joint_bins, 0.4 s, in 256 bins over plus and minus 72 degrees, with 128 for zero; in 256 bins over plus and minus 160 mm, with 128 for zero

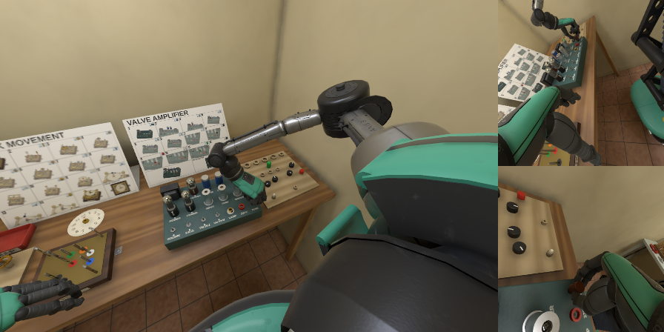R joints 91 49 -117 101 93 -99 -167, 354 -285 91, 1 0 -100, -78 -63 0, 15, tips 15 31 124, 23 62 125, 6 60 124, -10 40 64, -21 39 58. L joints 100 92 -116 128 108 -50 -52, 316 243 163, 0 0 -100, -26 97 0, 96, tips 15 12 123, 21 -106 124, 4 -106 125, -13 -107 122, -28 -104 102. Torso joints 384. Base. Head -37 42. Camera 74 -50 589, 58 -45 -68, -60 -80 1

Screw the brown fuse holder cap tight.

124 131 133 118 144 131 149 0 128 132 127 128 125 128 127 125 127 128 128 126 128 128 126 128 128 128 128 128 129 128 255 128 128 128 128 128 128 128 128 128 128 128 128 128 128 128 129 128 128 128 128 128
